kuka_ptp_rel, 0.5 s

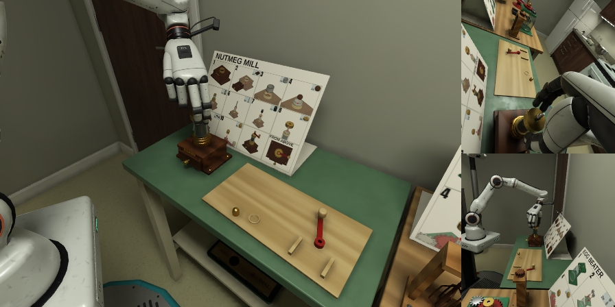R joints -40 29 81 -66 124 100, 518 259 171, 0 0 -100, -18 -98 0, 59, tips 21 26 176, 33 107 178, 9 107 178, -14 58 93, -31 56 84. Torso joints 453. Base. Camera 330 -362 513, 33 72 -61, 90 -43 -2

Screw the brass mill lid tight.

PTP_REL {A1 -3.10, A2 -18.85, A3 26.11, A4 2.63, A5 -43.25, A6 -16.53}
